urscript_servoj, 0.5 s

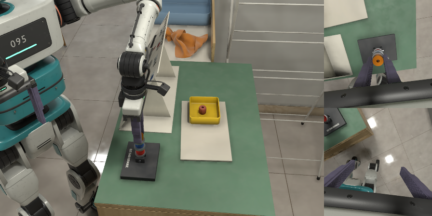R joints 105 43 -75 121 -67 106 -98, 337 -158 278, 0 0 -100, 0 -100 0, 128. L joints 112 28 -118 97 108 -71 95, 469 130 130, 0 0 -100, 56 -83 0, 29. Torso joints 397. Base. Camera 1024 -371 892, -50 55 -66, 75 66 -2
servoj([1.8319, 0.7549, -1.3062, 2.1056, -1.1683, 1.8425, -1.7094]) # right
rq_move(0) # right
servoj([1.9593, 0.4854, -2.0672, 1.6909, 1.8929, -1.2429, 1.6632]) # left
rq_move(198) # left
set_torso([0.397])
set_base([0.000, 0.000, 0.0000])

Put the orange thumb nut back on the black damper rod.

servoj([1.8324, 0.7538, -1.3062, 2.1040, -1.1679, 1.8432, -1.7096]) # right
servoj([1.8853, 0.5127, -1.9671, 1.6838, 1.8264, -1.3141, 0.6501]) # left
rq_move(209) # left
set_base([0.000, 0.000, 0.0004])
